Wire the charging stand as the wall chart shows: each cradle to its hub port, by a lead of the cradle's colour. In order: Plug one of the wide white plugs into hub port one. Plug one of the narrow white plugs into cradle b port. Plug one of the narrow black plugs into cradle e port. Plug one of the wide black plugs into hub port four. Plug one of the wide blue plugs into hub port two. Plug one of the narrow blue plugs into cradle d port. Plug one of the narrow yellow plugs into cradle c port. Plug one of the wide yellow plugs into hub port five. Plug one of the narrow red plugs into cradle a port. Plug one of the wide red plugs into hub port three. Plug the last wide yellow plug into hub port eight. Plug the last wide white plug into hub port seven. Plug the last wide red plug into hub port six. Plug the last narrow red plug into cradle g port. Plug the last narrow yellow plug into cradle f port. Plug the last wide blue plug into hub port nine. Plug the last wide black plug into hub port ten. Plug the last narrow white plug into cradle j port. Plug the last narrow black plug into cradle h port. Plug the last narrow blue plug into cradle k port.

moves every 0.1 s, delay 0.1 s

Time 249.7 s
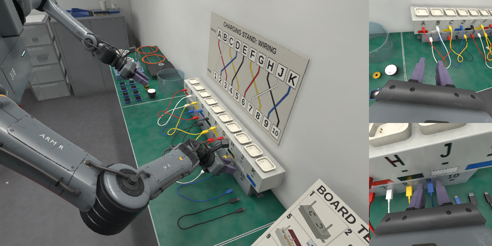C537 R549664397571564528537500407030e475586309 L456631503577564502503500400030e345541523

hold
hold
R488489496
R476479491
R470474487
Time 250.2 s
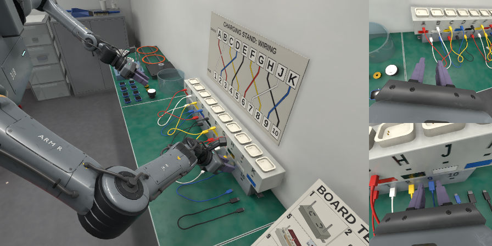C537 R545661396571564529537500407030e475585307 L456631503577564502503500400030e345541523

R469472487
R468471488
R468471487
R470473485
R476479482500501500500
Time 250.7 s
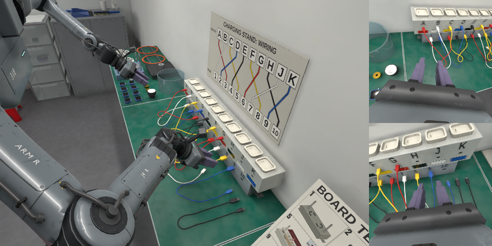C537 R527646388571564529537500407030e473579291 L456631503577564502503500400030e345541523

R493501473
R510523464
R517532460500501500500
R517532462
R515528468
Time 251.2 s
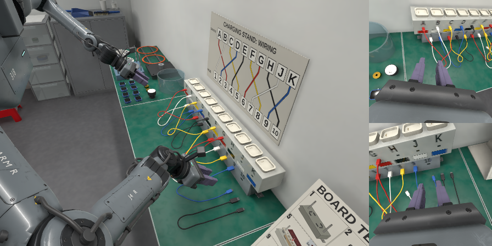C537 R529652371572564527536500407030e469575279 L456632503577564502503500400030e345541523

R511522474
R506511486500501500500
R502503496
hold
hold
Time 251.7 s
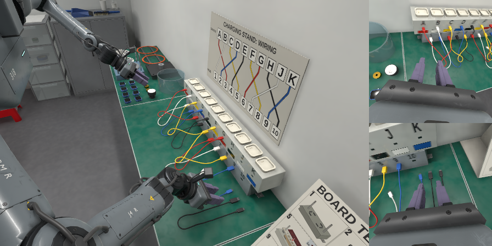C537 R533660362572564527535500406030e466575277 L456631503577564502503500400030e345541523

R511506504500500500495
R524512509
R530514512
R530515512
R523517508
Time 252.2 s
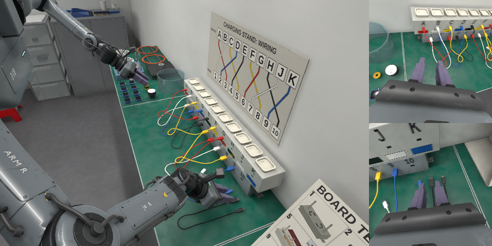C537 R543665366572564527535500406025e469578283 L456631503577564503503500400030e345541523

R515517505
R507515502
R502512500499501500500
hold
R499501500500500500500
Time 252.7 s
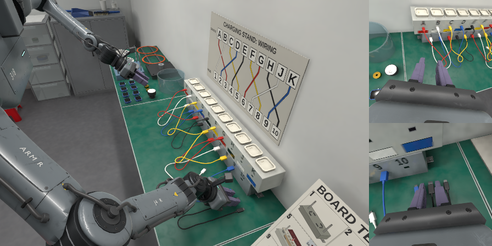C537 R549673368572564526534500406025e471583293 L456631503577564503503500400030e345541523

R500500500
hold
R500500500500500500475
hold
hold
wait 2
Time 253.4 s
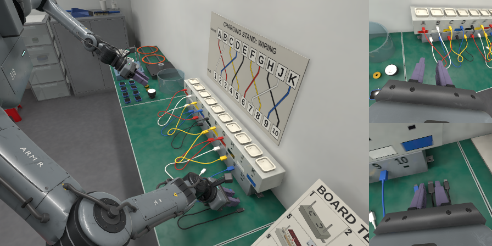C537 R549673368572564526534500406025e471583293 L456631503577564502503500400030e345541523

hold
hold
hold
R500488501
R500477503
R500477514500499500500
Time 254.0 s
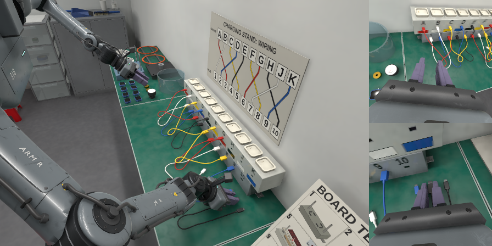C537 R549671369572564526534500406015e471583292 L456631503577564502503500400030e345541523

R498484526500498500500
R498490529
R501496525500499500500e507501515
R505501515
R508503509
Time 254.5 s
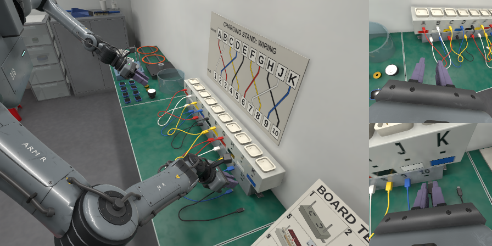C537 R548664380571564528536500407015e474581295 L456632503577564503503500400030e345541523

R505503504
R502501501
hold
hold
R502501500
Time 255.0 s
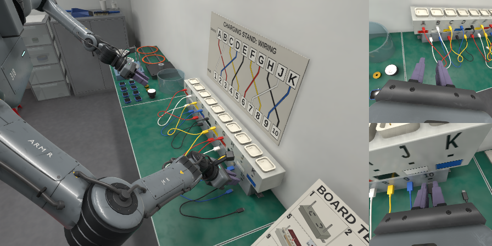C537 R550664382571564528537500407015e475582299 L456631503577564502503500400030e345541523

R504501501500499500500
R505500501
R505500502
R508499503
R510499504
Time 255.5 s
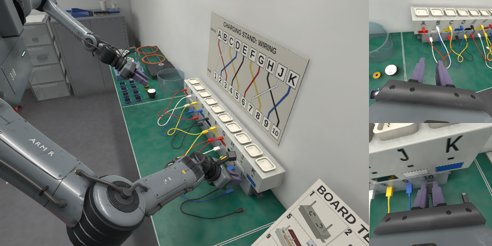C537 R552665383571564528537500407015e475582300 L456631503577564502503500400030e345541523

R513499505
R515498505
R513498504
R512498504
R507498502
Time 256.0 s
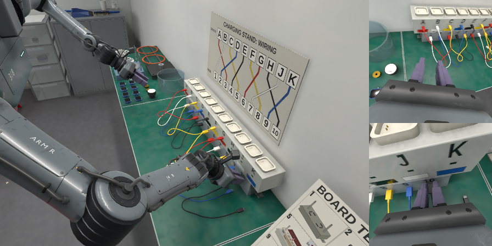C537 R554665384570566528538500407015e476582302 L455632503576565502503500400030e345541523

R503498501
R500498500
R499498500501500499500
R499498500
hold
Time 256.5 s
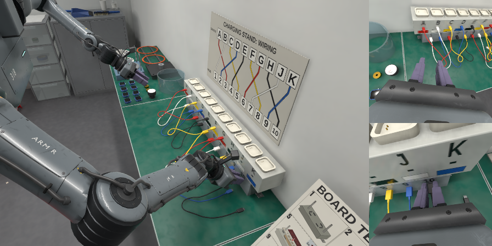C537 R554665384571565528537500407015e476582302 L456631503577564502503500400030e345541523

hold
R502498501
R506498502
R509497504
R512497504
R512497504
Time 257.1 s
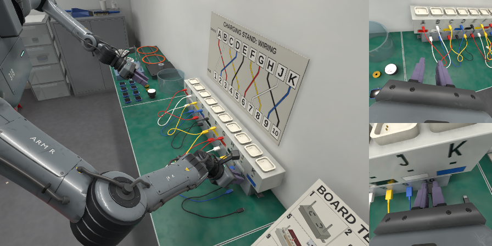C537 R554665384570566528537500407015e476582302 L455632503576564502503500400030e345541522

hold
R508498503
R504498501
R502498501
R500498500
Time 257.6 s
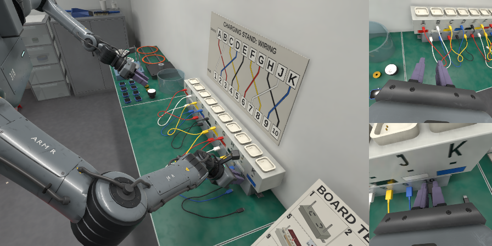C537 R554665384570565528537500407015e476582302 L456632503576564502503500400030e345541523

hold
hold
hold
R500498500501500499515
hold
hold
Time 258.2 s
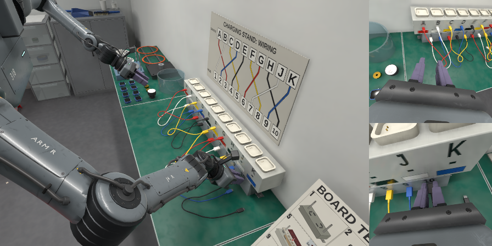C537 R554665384571565529537500407015e476582301 L456631503577564502503500400030e345541523

hold
hold
hold
hold
hold
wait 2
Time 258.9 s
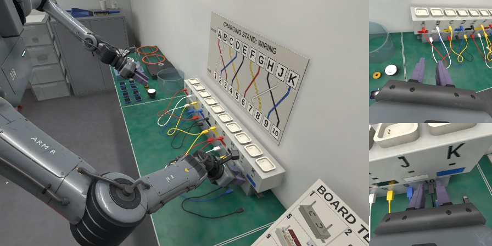C537 R554664384571564529537501407030e475582301 L456631503577564502503500400030e345541523

hold
hold
R489492496
R477484492
R470480491499498500500
R466478494499495500500
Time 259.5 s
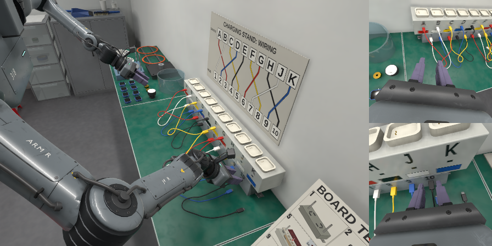C537 R549661382571564529537500407030e474580296 L456631503577564502503500400030e345541523

R461476500500492500500
R458477503501489500500
R456478505500487501500
R456478505500486501500
R456479506500487500500
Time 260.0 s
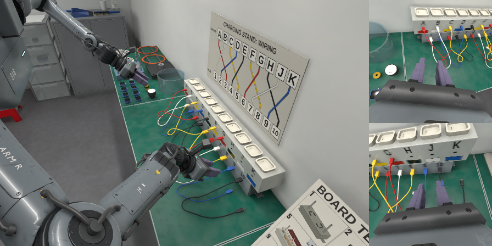C537 R527648381565565540552500415030e471573280 L456632503577564502503500400030e345541523

R457483506500489500500
R464494505500489500500
R474504503501490500500
R487505502
R496502501500498500500
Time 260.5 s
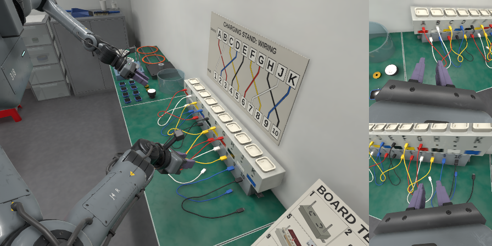C537 R507642383555564553569500428030e466568272 L456631503577564502503500400030e345541523

hold
hold
R510503512500498500491e509502511
R519507524500495500500e515506521
R523512528500494500500e515509524
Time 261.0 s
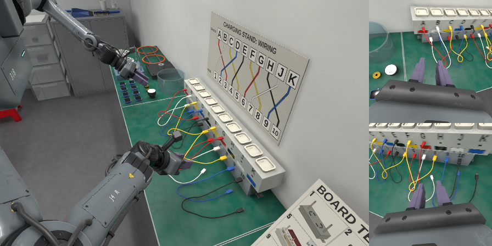C537 R507643385553564555572500430030e468569274 L456632503576564502503500400030e345541523

R520519523500495500500e512511524
R515525514500496500500
R510530507500497500500
R508533504500498500500
R507533503500498500500
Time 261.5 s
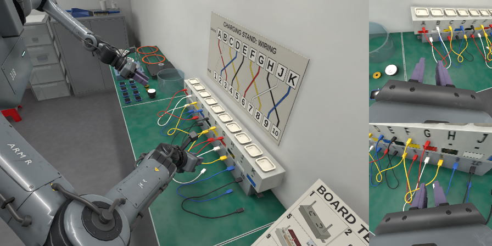C537 R517655396548564559578500437021e473575286 L456631503577564503503500400030e345541523

R507531502500498500500
R506529502
R505523503500499500500
R505515505
R507509508
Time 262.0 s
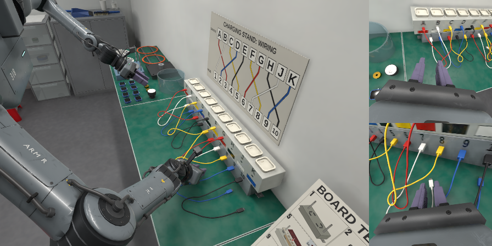C537 R520671398546564561579500439021e472583294 L456631503577564503503500400030e345541523

R508504510
R505501507
hold
R500500499
hold
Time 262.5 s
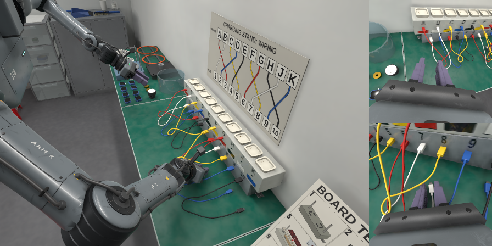C537 R523674401546564561580500439021e473585299 L456631503577564502503500400030e345541523

hold
R500500499
hold
R500500499
hold
hold
R500500500500500500479
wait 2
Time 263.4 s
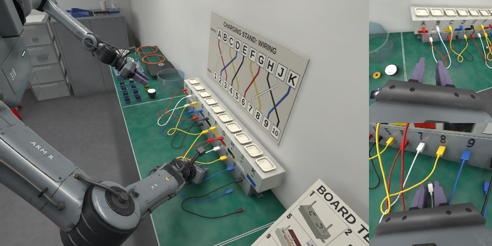C537 R523673401546564561580500439021e473585299 L456631503577564502503500400030e345541523

hold
hold
hold
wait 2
R494494492
R488486485
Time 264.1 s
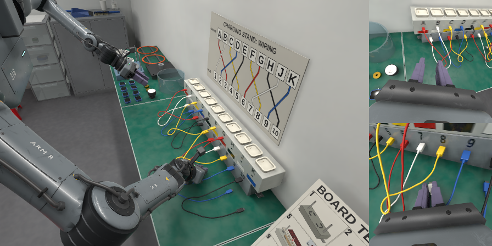C537 R523673401546564561580500439012e473585298 L456631503577564502503500400030e345541523

R488476484500501500500
R492466489500502500500
R497456495500503500500
R501451498500504500500
R507452498500507500500
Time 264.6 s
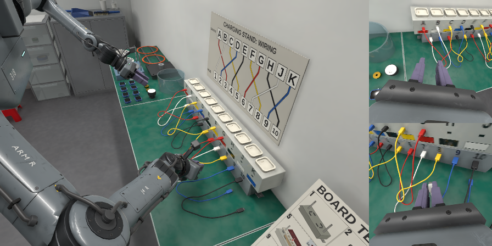C537 R518658394548564560578500437012e472576286 L456631503577564502503500400030e345541523

R515458496500510500500e507481494
R528475493500514500500e508490503
R538493490500517500500
R538504490500518500500
R535508490500518500500
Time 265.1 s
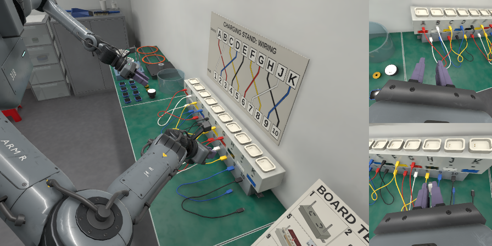C537 R530641391560564547562500421012e475570285 L456632503577564502503500400030e345541523

R531511491500517500500
R527512493500514500500
R521509498500509500500
R516507501500505500500
R508504502
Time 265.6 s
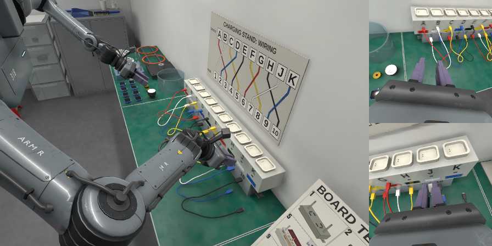C537 R547646388571564529538501407012e477575294 L456631503577564503503500400030e345541523

R502501501
R500500500
hold
hold
R503500500
R505500499499499500500
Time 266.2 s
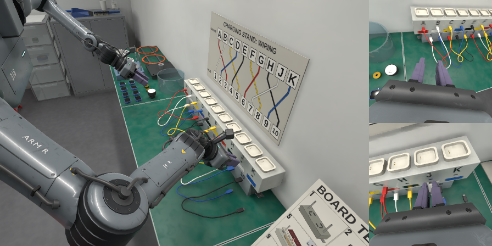C537 R549647388571564528536501407012e478576296 L456631503577564502503500400030e345541522

R506500500
R505500502
R506500503
R509500503
R511498504
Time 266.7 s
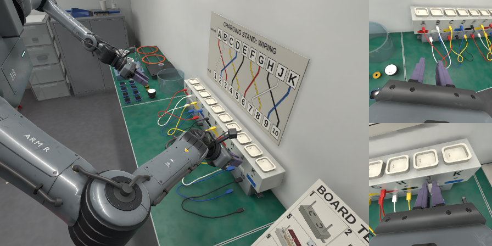C537 R551647388571565528537500407012e478576297 L456632503577564502503500400030e345541522

R513497505
R513496504
R510496503
R506496502
R502496500
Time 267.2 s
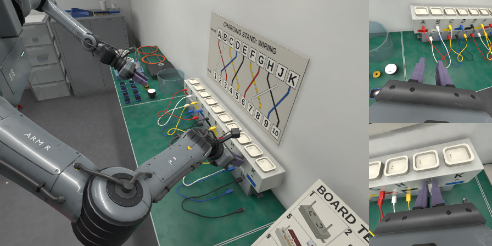C537 R552648389570566528537499407012e479576299 L455632503576564502503500400030e345541522

R500497499
R498498499
hold
hold
hold
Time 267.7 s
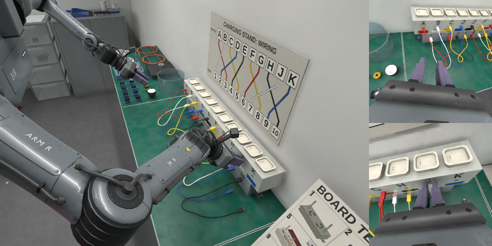C537 R552647389571565528537500407012e479576298 L456631503577564503503500400030e345541523

R498500499500500500518
hold
hold
hold
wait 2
R500500500
